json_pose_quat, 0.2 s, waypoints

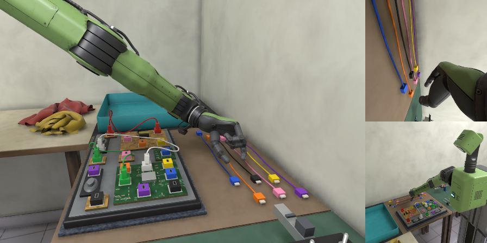R 68 -754 71, -84 -17 -52, 15 -99 9, 16, tips 15 25 125, 15 68 125, 6 44 74, -10 40 66. Base. Camera -488 -603 359, 95 -3 -32, -4 -100 -1
{"arm": {"position": [0.068, -0.754, 0.071], "rotation": [0.075, 0.871, 0.043, -0.483], "gripper": 0.016, "thumb": [0.015, 0.025, 0.125], "index": [0.015, 0.068, 0.125], "middle": [0.006, 0.044, 0.074], "ring": [-0.010, 0.040, 0.066]}, "base": [0.000, 0.000, 0.000]}

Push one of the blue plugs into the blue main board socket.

{"arm": {"position": [0.069, -0.754, 0.058], "rotation": [0.070, 0.877, 0.054, -0.472]}}
